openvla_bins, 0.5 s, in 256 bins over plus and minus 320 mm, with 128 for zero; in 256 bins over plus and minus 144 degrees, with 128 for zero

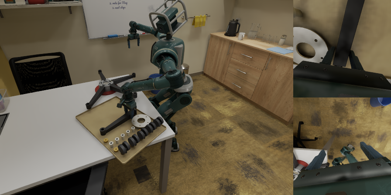R -133 -543 1704, 0 83 56, 76 -37 54, 110. L -117 117 1097, 1 82 57, -72 -39 58, 46. Base. Camera 733, -1 -83 -56

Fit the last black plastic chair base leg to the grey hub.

128 128 128 128 128 128 255 128 128 128 128 128 128 37 128 128 128
